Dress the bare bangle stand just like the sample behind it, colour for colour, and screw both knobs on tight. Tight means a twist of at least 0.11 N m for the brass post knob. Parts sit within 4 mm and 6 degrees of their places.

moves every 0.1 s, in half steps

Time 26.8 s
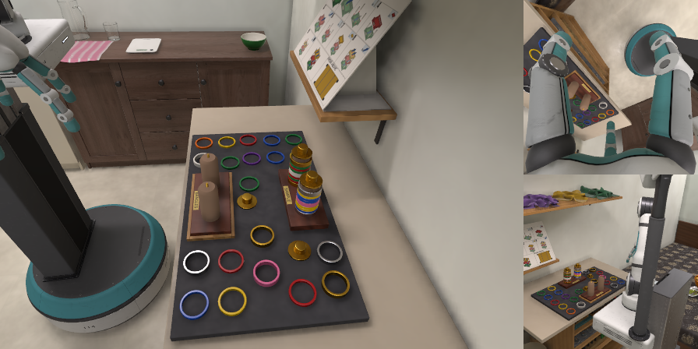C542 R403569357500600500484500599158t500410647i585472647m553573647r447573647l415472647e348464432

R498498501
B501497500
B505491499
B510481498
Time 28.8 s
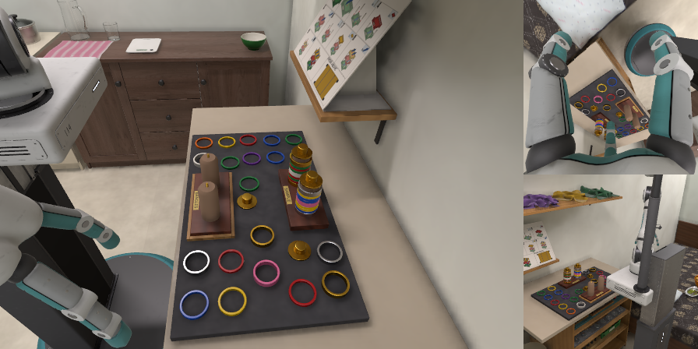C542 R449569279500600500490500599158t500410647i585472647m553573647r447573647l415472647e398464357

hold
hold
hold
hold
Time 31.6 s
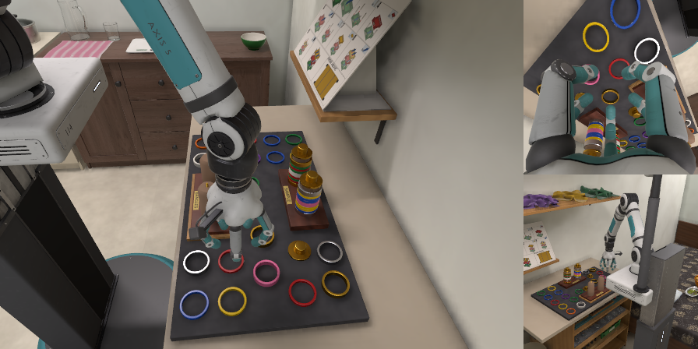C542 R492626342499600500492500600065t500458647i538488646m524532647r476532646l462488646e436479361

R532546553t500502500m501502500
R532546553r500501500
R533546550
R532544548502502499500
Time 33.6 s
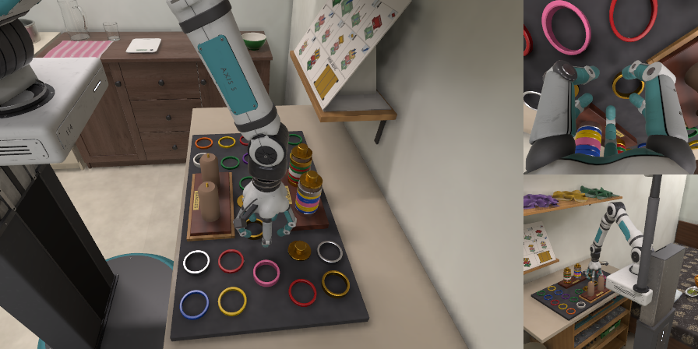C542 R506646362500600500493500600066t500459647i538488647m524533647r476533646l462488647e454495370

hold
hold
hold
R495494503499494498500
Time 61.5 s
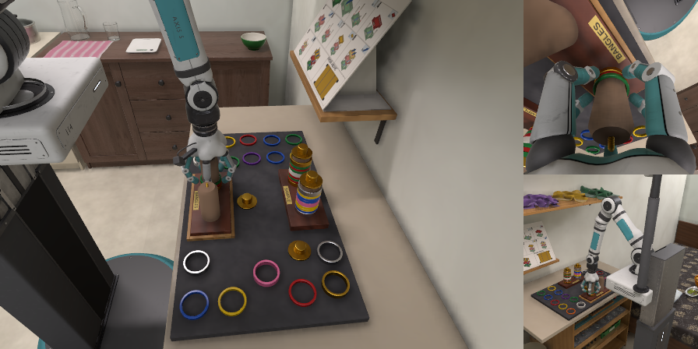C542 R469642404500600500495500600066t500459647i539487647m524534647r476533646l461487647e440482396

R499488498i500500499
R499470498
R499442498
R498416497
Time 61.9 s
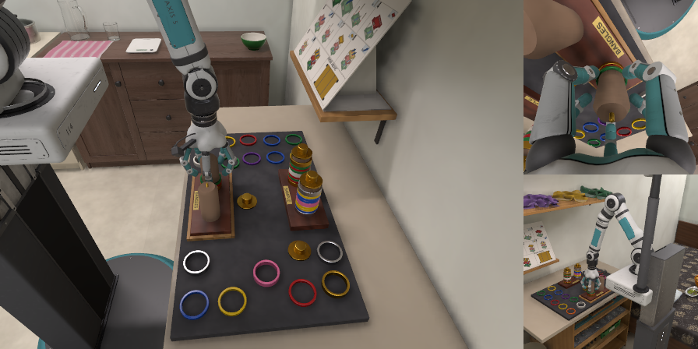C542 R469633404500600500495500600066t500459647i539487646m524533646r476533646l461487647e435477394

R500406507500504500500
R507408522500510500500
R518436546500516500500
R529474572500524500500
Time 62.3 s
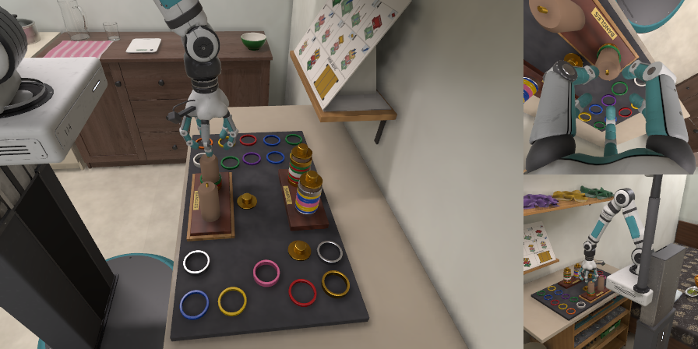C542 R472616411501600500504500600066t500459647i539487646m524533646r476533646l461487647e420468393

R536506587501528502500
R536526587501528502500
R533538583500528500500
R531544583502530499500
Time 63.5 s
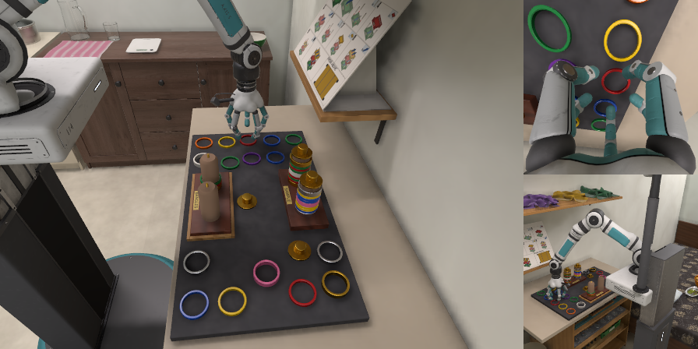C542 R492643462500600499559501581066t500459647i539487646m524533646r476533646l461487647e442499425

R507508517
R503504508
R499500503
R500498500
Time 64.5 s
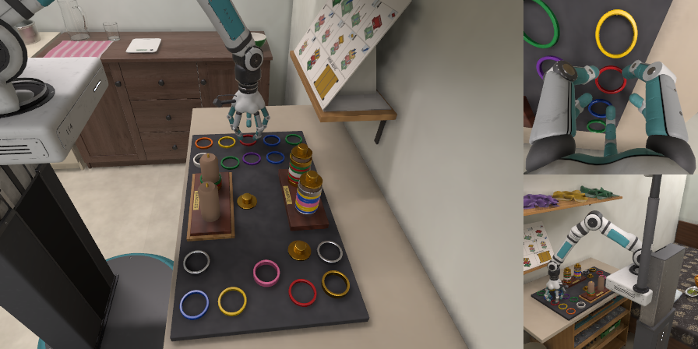C542 R493646465500600500559500581066t500459647i539487646m524533646r476533646l461487647e443502427

R499532498t500502499l502501499
R499526498t500503499i497501499m498497499r502497499l504501499
R496520498t500501500i498501500m499498500r501498500l502501500
R498516497t500502500i498501500m499498500r501498500l503501500
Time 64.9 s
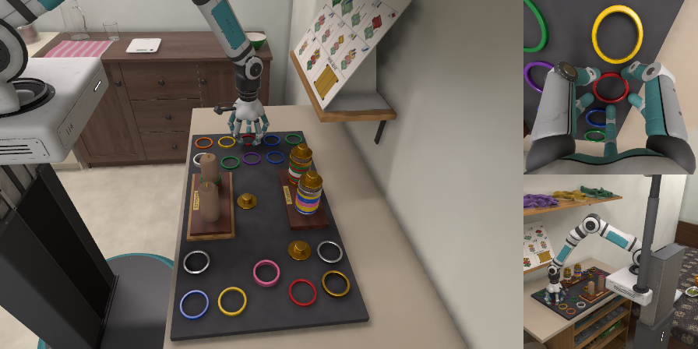C542 R493652465500600500559500581061t500462646i537488646m523531646r477531646l464488646e445506428

R499508498t500502500i498501500r501499500
Rt500501500i500500501m500500501r500500501l501500500
Rt500502500i497501500m498498500r501498500l502501500
R498502497
Rt500502499m498498499r502498499l503501499
Rt500502499i497502499m498497499r502498499
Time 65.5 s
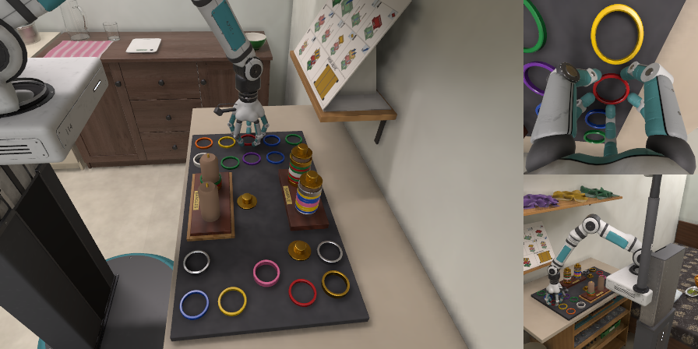C542 R493653465500600500559500581057t500464646i536488646m522530646r479529646l466489646e446507429

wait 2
R498500497
Ri498501500
R498496497
R498490497
R499482498
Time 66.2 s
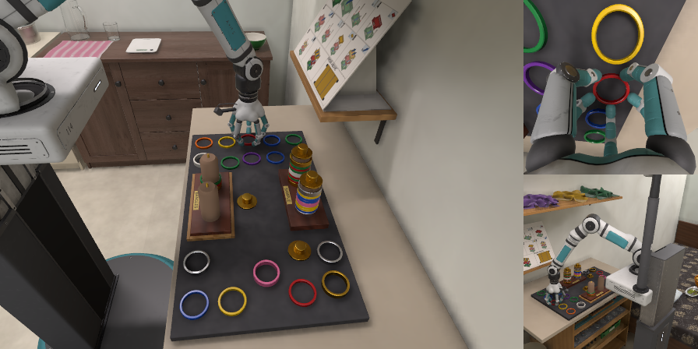C542 R493652465500600500559500581056t500464646i534489646m522530646r479529646l467489646e445507428

R497474495
R491464482
R485456467
R479446447
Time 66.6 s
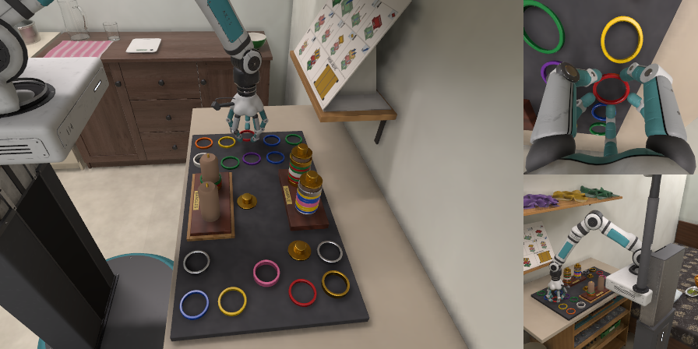C542 R492645461500600500559500581056t500464646i534489646m522530646r479529646l467489646e443500425

R472438432
R468436423
R468440418500502500500
R467444417
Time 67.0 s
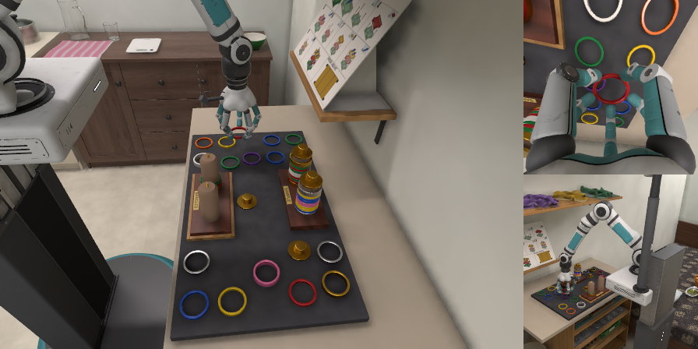C542 R486632445501600500560499580056t500464646i534489646m522530646r479529646l467489646e436485414

R467448417
R465452415
R464454413
R463458412
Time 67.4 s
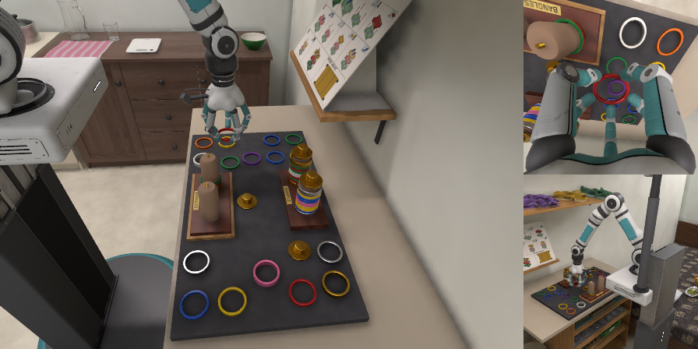C542 R478621426501600500560499580056t500464646i534489646m522530646r479529646l467489646e427473402

R463464412
R465476415
R470488426
R478498448
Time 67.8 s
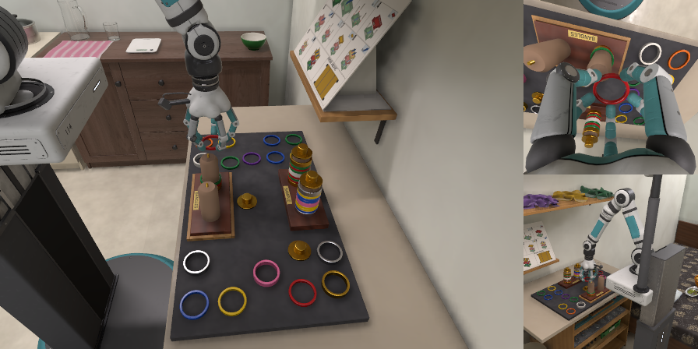C542 R471616408500600501560499580056t500464646i534489646m522530646r479529646l467489646e419467392

R486504468
R493508483
R496506491
hold
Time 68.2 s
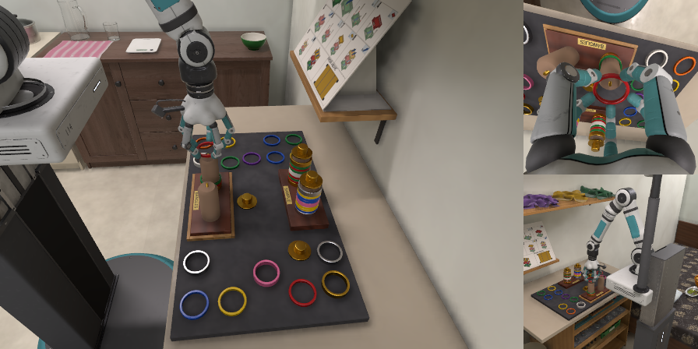C542 R469617404500600500560500580056t500464646i534489646m522530646r479529646l467489646e419467390

hold
hold
R501518497
R501536497i498499500m497498500r501498500l502501500
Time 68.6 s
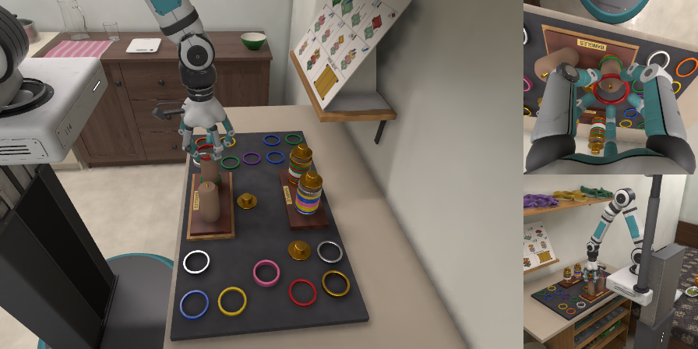C542 R469620404500600500560500580056t500464646i534489646m522530646r479529646l467489646e420468391

R501550497500502500500
R498558497
R496566498
R499568498t500501500i499501499m499499499r500499499
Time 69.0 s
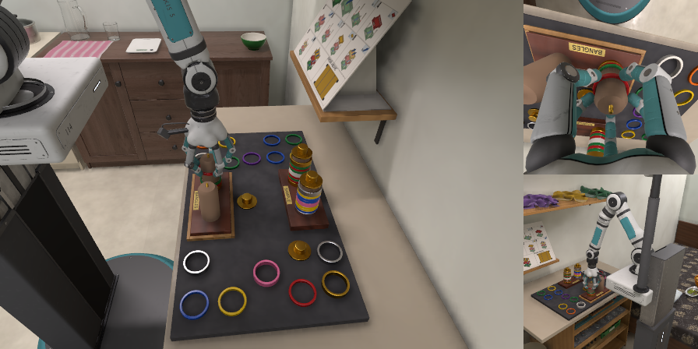C542 R469634404500600500561500579056t500464646i534488647m521530647r479528646l466489646e432475394

R499550498i500501500r500499500l501500500
R498528497t500499500i501500500m500501500r500501500l499500500
R496510498m501501500r500501500
Rt500499500i501499500r500501500l499500500
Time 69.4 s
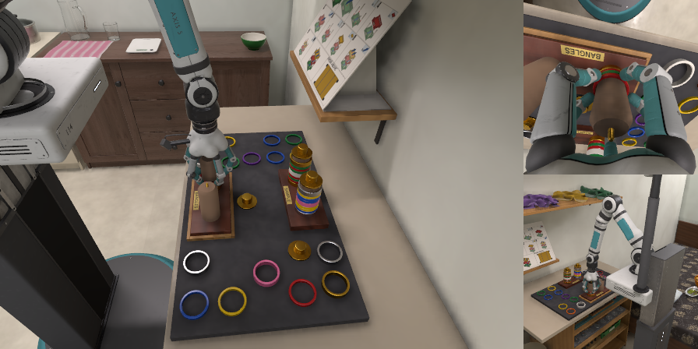C542 R469640404500600500561500579058t500463646i535488646m522531647r478529646l465489647e439480396

Rt500498500i502499500m501501500r499501500l499499500
Rt500497500i504499500m502503500r498503500l496499500
Rt500497500m502502500r498503500
R499496498r498503500l497499500
R499480498t500499500
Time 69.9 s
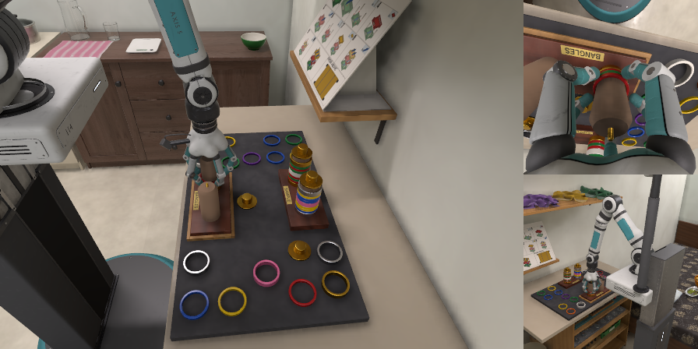C542 R469640404500600500561500580064t500460646i538487647m524533647r476532646l462488647e439480396

R498458497t500499500
R499432498
R497412502i500501500
R490406518
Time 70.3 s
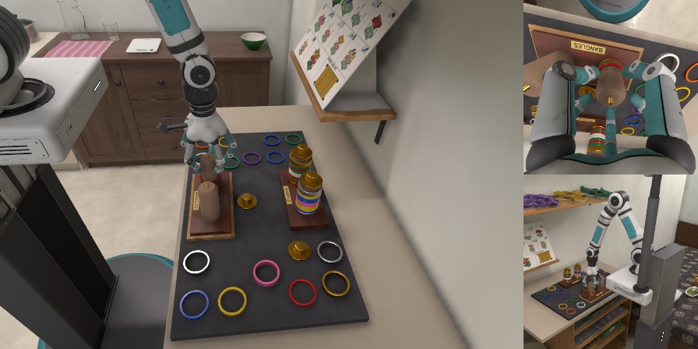C542 R469626404500600500561500580066t500459646i539487647m524533647r476533646l461488647e427471393

R484418537
R478456560
R472500578
R474536580
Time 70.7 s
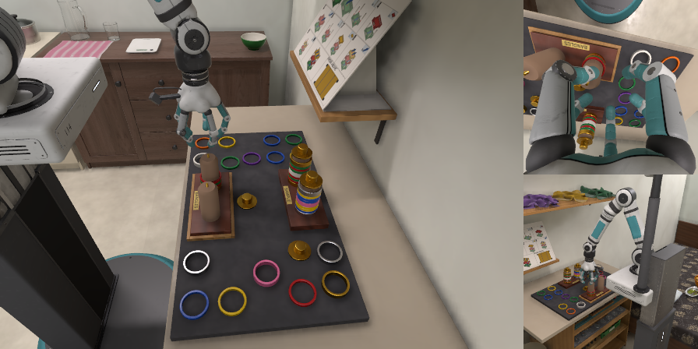C542 R464616417500600499561500579066t500459646i539487647m524533647r476533646l461488647e416466396

R475560571
R476576559503502501500
R480582549
R485578536
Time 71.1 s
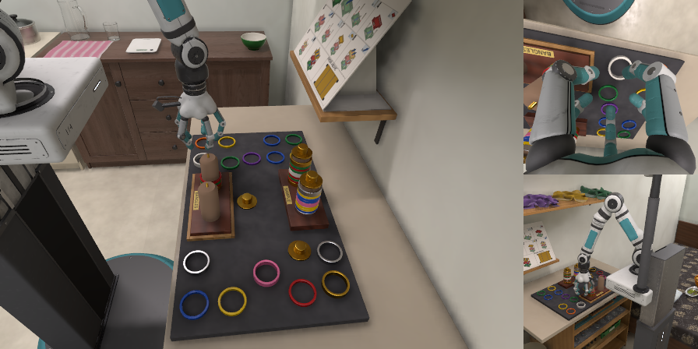C542 R460632431500600499561500579066t500459646i539488647m524533647r476533646l461488647e426475409

R489566524
R492544513
R494526506
R498514501
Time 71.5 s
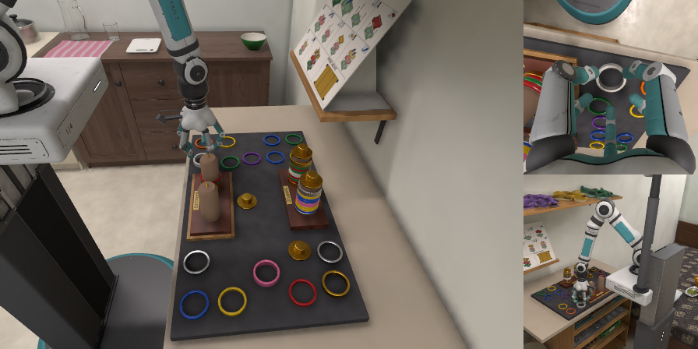C542 R458643435500600500561500579066t500459646i539488647m524533647r476533646l461488647e432483417

R499508498
hold
hold
hold
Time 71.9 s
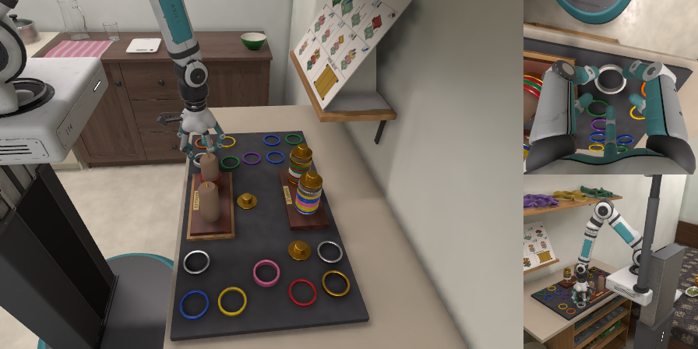C542 R458644435500600500561500579066t500459646i539488647m524533647r476533646l461488647e433484417

R496510498
R496524498t500501500i498500500m499499500r501499500l502500500
R499528498m499498500
R499524498t500504499i494502498m496495498r504495498l506502498
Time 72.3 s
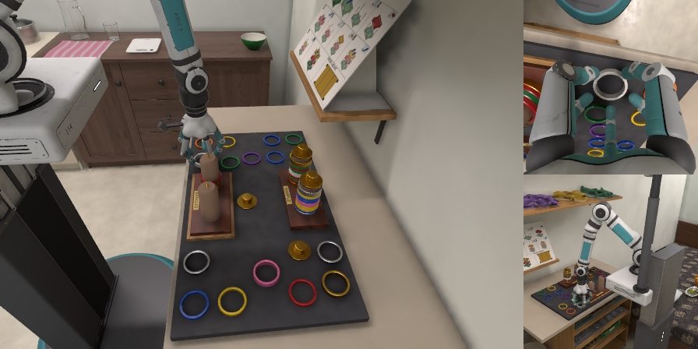C542 R458649435500600500561500579064t500460646i537488646m523532647r476532646l463488647e436488419

R498520497t500502500i499501500m499498500r501499500l501501500
R498518497i497501499m498497499r502498499l503501499
R499510498t500503499i496501499m498496499r502497499l505501499
hold
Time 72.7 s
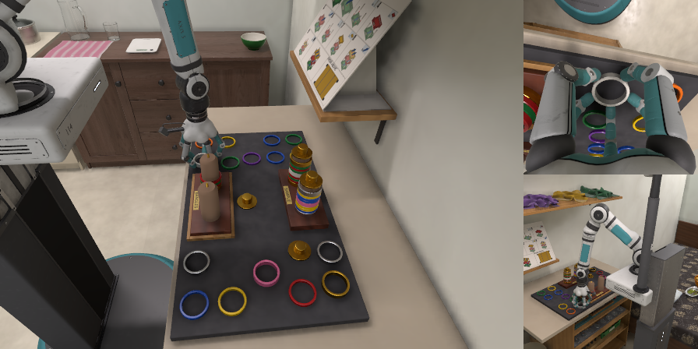C542 R458652435500600500561500579056t500463646i534489646m521529646r479529645l466489646e438491421

Rt500503499i495502499m497497499l505502499
Rr502498500
Rt500501500
Ri496501499m498497499
Rr502497499
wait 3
R499494498
R499484498
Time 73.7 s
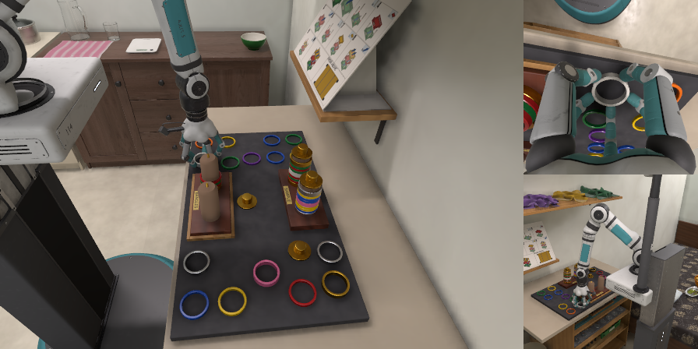C542 R458652435500600500561500579055t500464645i534489646m521529646r479529645l466489646e438491421

R498474497
R498458494
R501442490
R506422480
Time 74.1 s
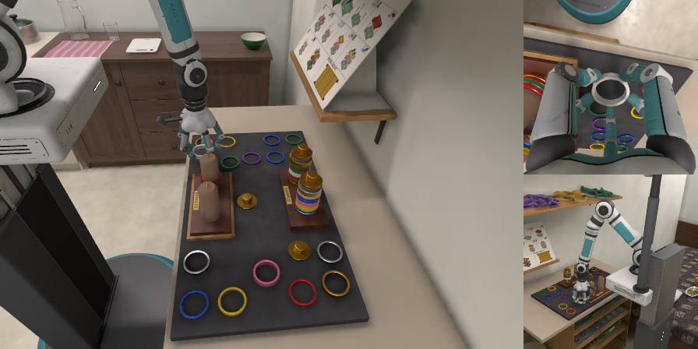C542 R458641434500600500561500579055t500464645i534489646m521529646r479529645l466489646e433483416

R510410465
R515408450
R520414439498498501500i496502499
R523426430
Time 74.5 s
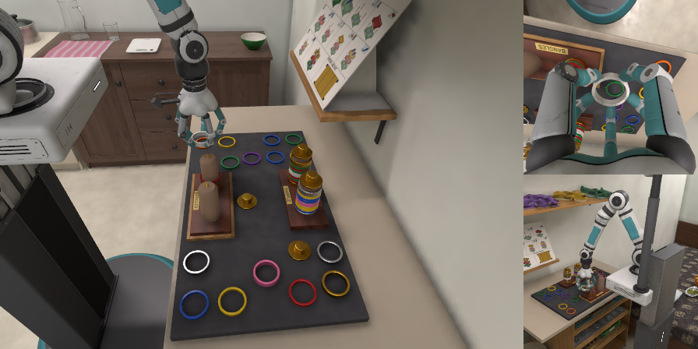C542 R462622423500600500561500580055t500464645i534489646m521529646r479529645l466489646e421470402

R525440421
R525462421l505501499
R525486429
R517502450
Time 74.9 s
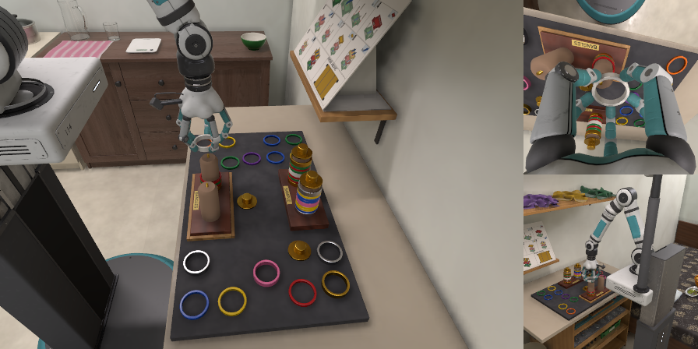C542 R468615407500600500561500579055t500464645i534489646m521529646r479528645l466488646e416466392

R509508470m499497499
R503508483
R502506492
R499502496
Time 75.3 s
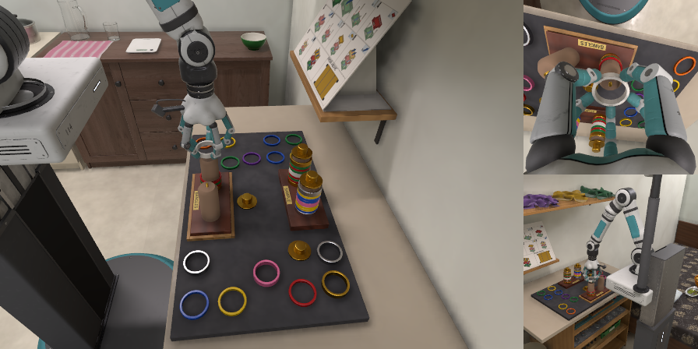C542 R469617404500600500561500580055t500464645i534489646m521528646r479528645l466488646e419467390

hold
hold
hold
R499514498
R499532498
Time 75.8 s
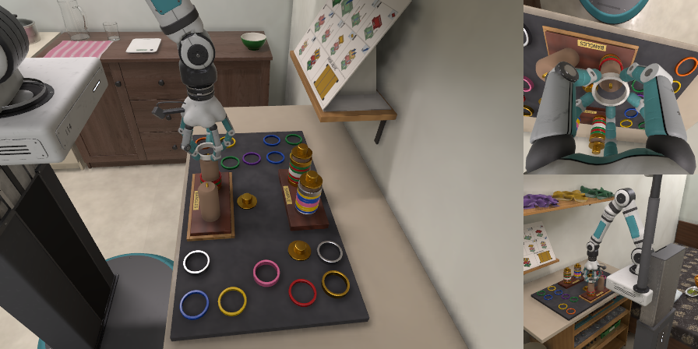C542 R469620404500600500561501579055t500464646i534489646m521528646r479528645l466488646e420467391

R499546498
R499554498
R497560499
R496560498i497501499m499498500r501498500l504502499
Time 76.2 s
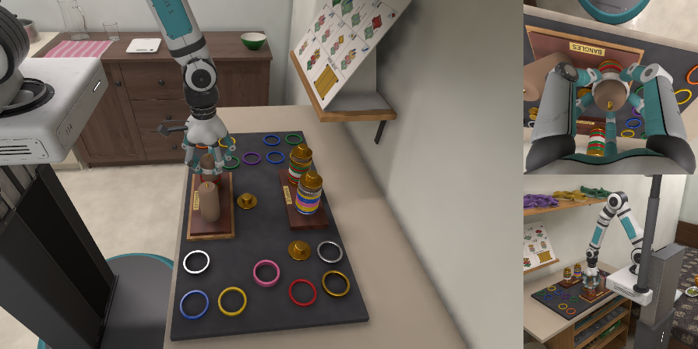C542 R469632404499600500561501580055t500464646i534489646m521528646r479528645l466488646e431474394

R498544497i499500500m500499500r500499500l501501500
R498524497t500499500i501500500m500501500r500501500l499500500
R498510497r500501500
Rt500498500i501500500m501501500r499501500l499499500
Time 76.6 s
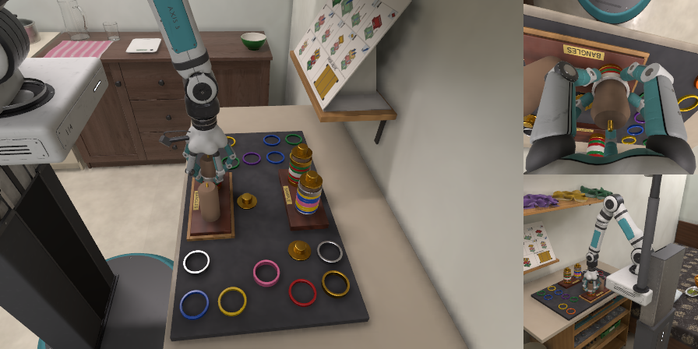C542 R469638404500600500561501579057t500463646i535488646m522530646r479530646l465488646e437479395

Ri501500500m501501500r499501500l499499500
hold
R497496499t500501500
R497480499t500500501i501500500l499500500
R499460498t500499501m501501501r499501501l499500500
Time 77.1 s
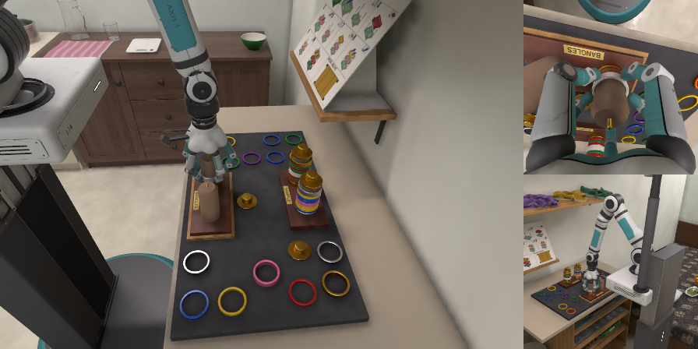C542 R469636404500600500561500580059t500462646i536488646m522530646r478530646l464487647e435477395

R499434498
R501416504502498499500i501500500
R507416524500488500500l499500500
R516432547500480500500r500501500
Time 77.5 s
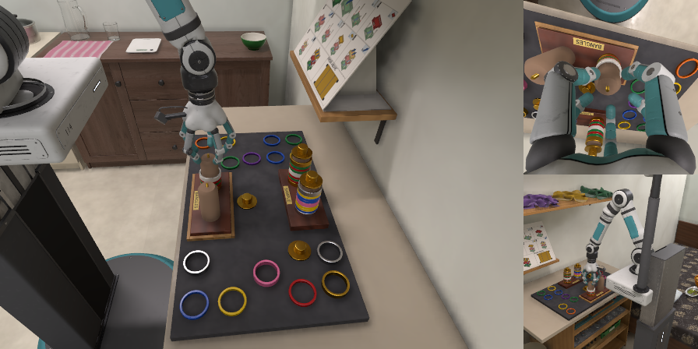C542 R470620406500600500557500582062t500461646i537488646m523531647r477531647l463487647e422468392

R526468569500476500500
R531504580500474500500
R530536578500474500500
R526558569501474502500
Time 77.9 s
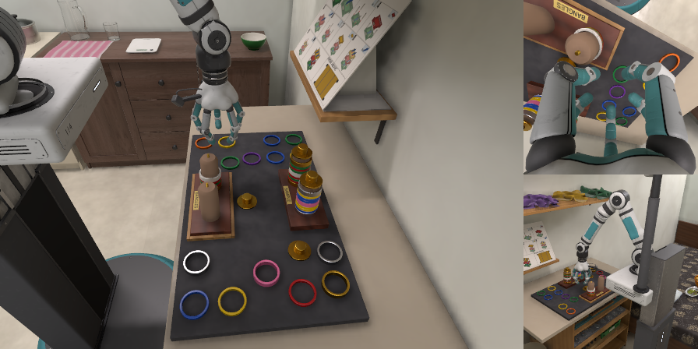C542 R476619423500600499541501591062t500461646i537488646m523531647r477532647l462487647e425472400

R518574553503474501500
R514582539502476499500
R505576523502480499500
R502562511502484499500
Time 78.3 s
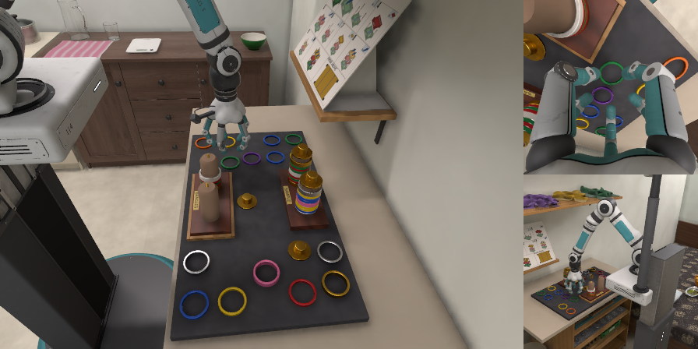C542 R480637433499600499523501597062t500461646i537488646m523531647r477532647l462487647e437484410

R501540502
R500524500
R499512498
R499506498
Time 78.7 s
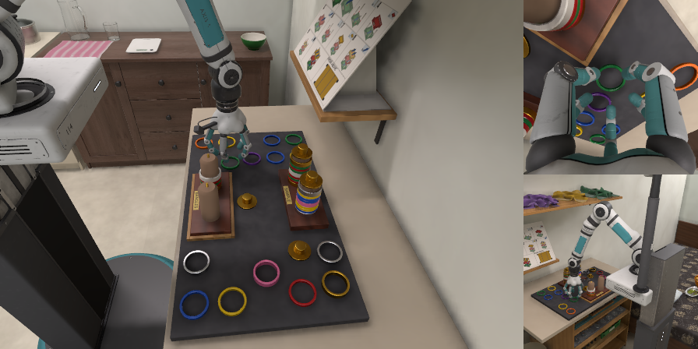C542 R480643434500600500520500598062t500461646i537488646m523531647r477532647l462487647e441489412

R498502497500498500500
hold
hold
hold
hold
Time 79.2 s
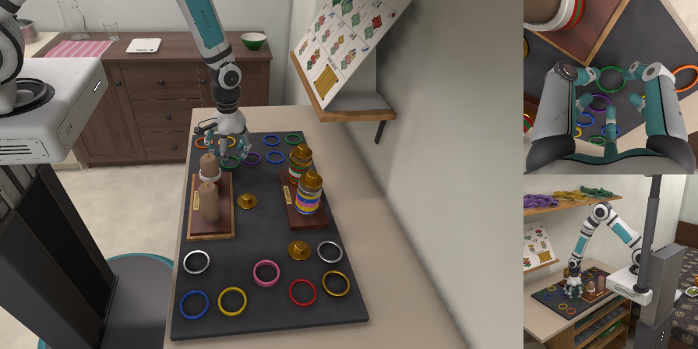C542 R480644433500600500519500598062t500461646i537488646m523531647r477532647l462487647e441489413

R497514499
R497528499t500501500i499500500m499499500r500499500l501501500
R499532498t500502500i497501500m497497499r502497499l503501499
R499526498
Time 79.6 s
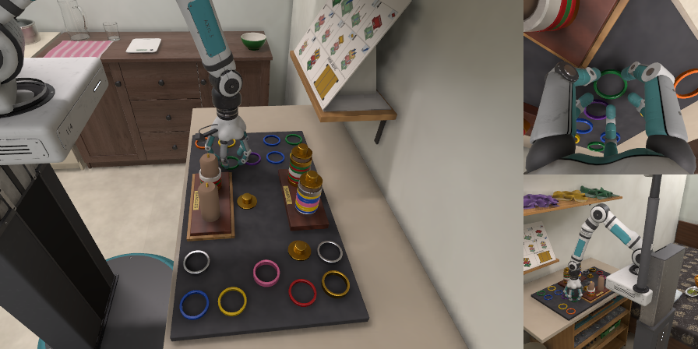C542 R480650434500600500519500598059t500462646i536489646m522530646r478531646l464488646e444493414

R499522498t500501500i499500500m499499500r501499500l501501500
R499516498t500499500m501501500r499500500
R498508497t500499500i501499500
R498502497
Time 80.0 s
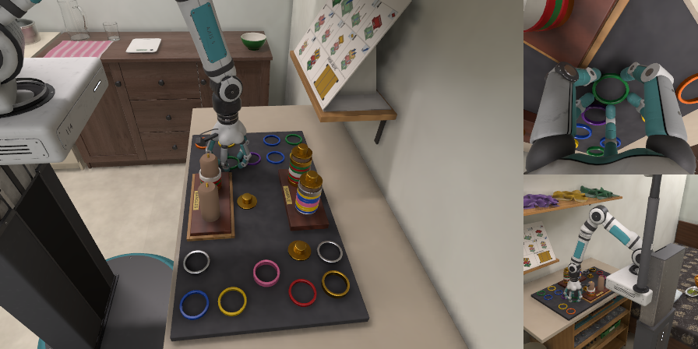C542 R480653434500600500519500598059t500462646i535489646m522530646r478530646l464489646e446496415

Rt500504500i497501500m498498500r502498500l503500500
Rm498497500r502497500l504501500
Rt500505500i496501500
Rt500501500i500499500m498496500r500500501l501500500
Rt500502499i497501499m499498499r501498499l503500499
Rt500503499m498498499r502498499
hold
Rl503501499
hold
R499502498
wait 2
R499500498
R499498498
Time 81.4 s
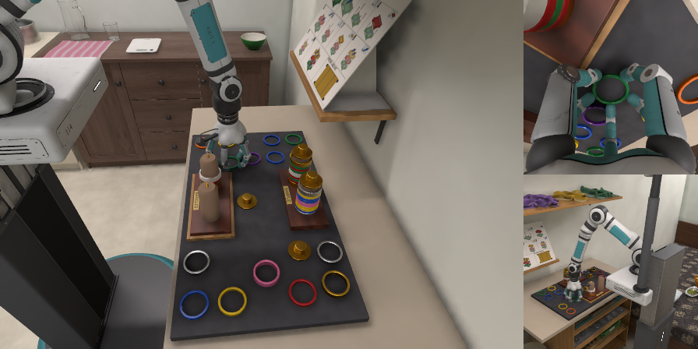C542 R480653434500600500519500598055t500465647i534489646m521529646r479529646l465489646e446496415

R499494498
R499488498
R496478498
R497466495m499497499
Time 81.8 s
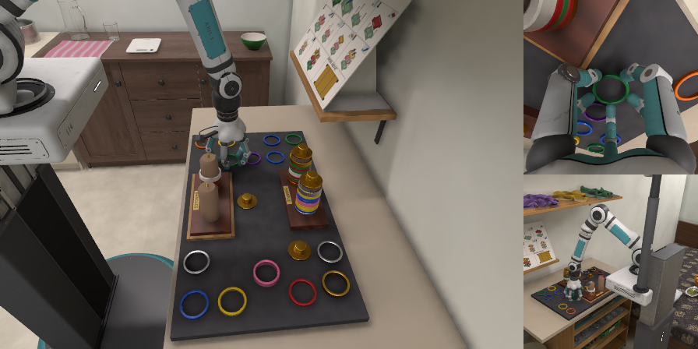C542 R480649434500600500519500598055t500465647i534489646m521529646r479529646l465489646e445494414

R496450491
R493432483r501498499
R490414473
R485406462
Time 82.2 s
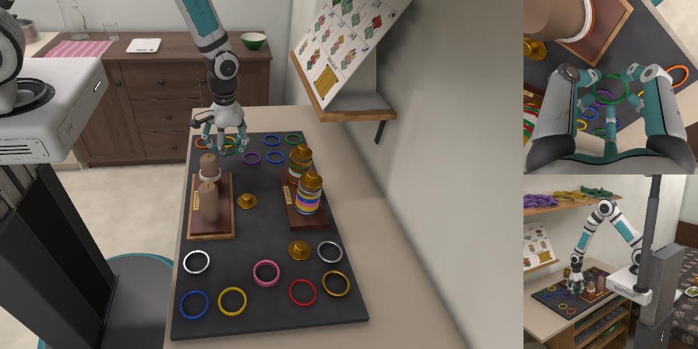C542 R478633429500600500519500598055t500465647i534489646m521529646r479529646l465489646e437483409

R481406453
R478416441
R473428429
R471450423
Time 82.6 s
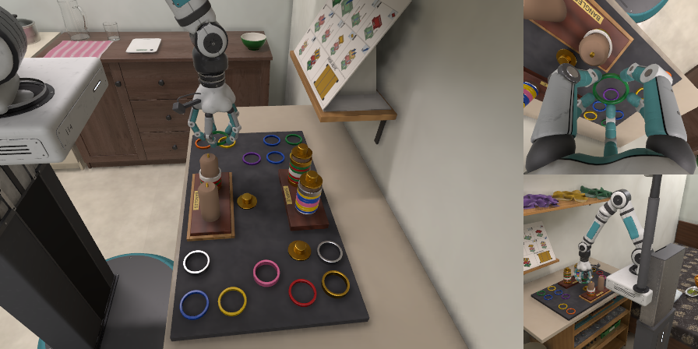C542 R473616416500600500519500598055t500465647i534489646m521529646r479529646l465489646e422469397

R472480425
R478502441
R486510464
R492510481
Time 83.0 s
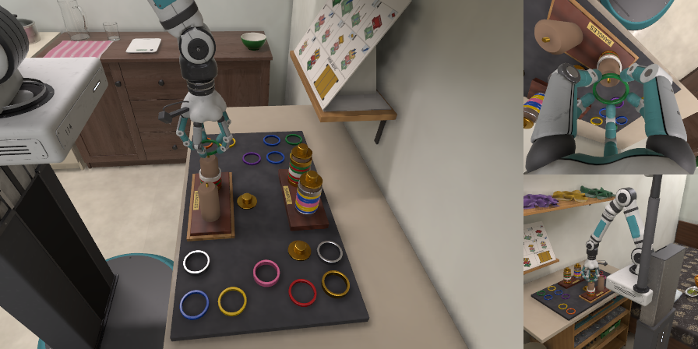C542 R469616405500600500519500598055t500465647i534489646m521529646r479529646l465489646e418467391

R495508489
R497504492
hold
hold
hold
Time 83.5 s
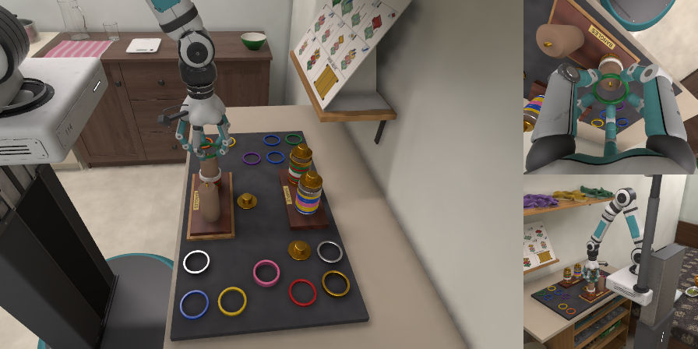C542 R469617404500600500519500598055t500465647i534489646m521529646r479529646l465489646e419467390

R499512498
R498528497
R499540498
R499544498m498498500
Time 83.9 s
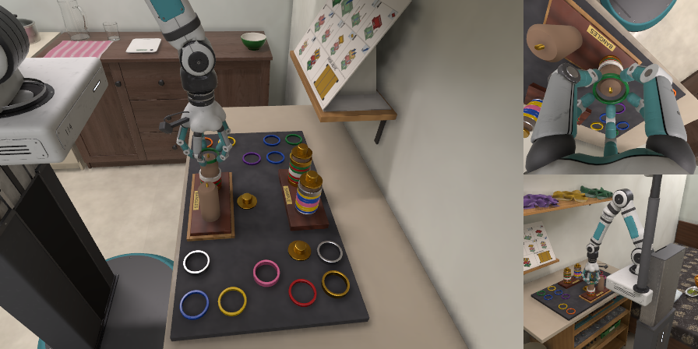C542 R469623404500600500519500598055t500465647i534489646m521529646r479529646l465489646e424470392

R499548498
R496548498t500502500m499499500r501498500l502500500
R496536498t500501500i499500500r500499500l501500500
R499520498t500499500i501500500m500500499r500501500l499500500
